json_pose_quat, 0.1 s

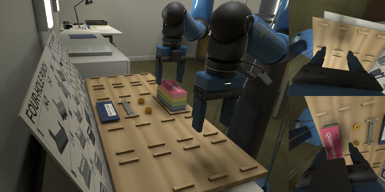R 333 1 120, 0 1 -100, 100 -1 0, 74. L 369 300 121, 0 0 -100, 100 0 0, 68. Base. Camera 667 635 372, -32 -85 -41, -94 34 3
{"right": {"position": [0.333, 0.001, 0.120], "rotation": [0.004, -0.710, -0.704, -0.003], "gripper": 0.074}, "left": {"position": [0.369, 0.300, 0.121], "rotation": [0.001, -0.707, -0.708, 0.001], "gripper": 0.068}, "base": [0.000, 0.000, 0.000]}

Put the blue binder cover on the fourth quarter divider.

{"right": {"position": [0.379, 0.001, 0.128], "rotation": [0.004, -0.710, -0.704, -0.002]}, "left": {"position": [0.369, 0.301, 0.120]}}
